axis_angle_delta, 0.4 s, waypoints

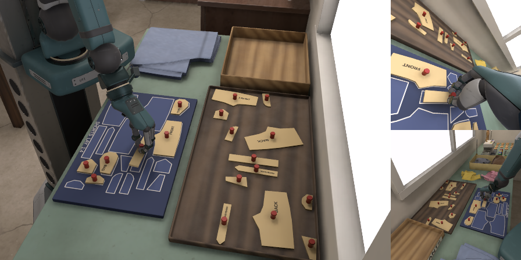R 447 -66 45, 0 -12 -99, 100 -3 0, 6, tips 15 36 124, 24 56 126, 6 57 125. Base. Camera 1023 -493 738, -50 55 -67, 74 67 0

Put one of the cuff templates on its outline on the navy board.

position: 0.1 0.0 -1.0; rotation: 0.04 -0.94 0.35 0.4; gripper: 0.3; thumb: 0.1 0.1 0.0; index: 0.0 -0.2 -0.1; middle: 0.0 0.0 0.0
base: 0.0 0.0 0.0
